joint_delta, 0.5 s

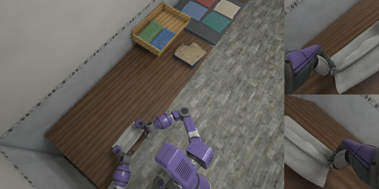R joints 91 48 -84 111 32 -64 68, 540 -135 49, 5 1 -100, 99 11 5, 0, tips 17 37 126, 23 52 126, 8 52 127, -13 47 122. L joints 89 45 -82 110 31 -66 67, 544 122 49, 5 -1 -100, -99 10 -6, 0, tips 15 -37 125, 21 -51 126, 4 -51 126, -12 -47 122. Torso joints 417. Base. Camera 312 146 1583, 24 -33 -91, -79 -61 2

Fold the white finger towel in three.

R494499499501502498501499t502531486i496485493m497492494r499504501 L496499498500505493498500t504474488i498514493m500504496r500496501
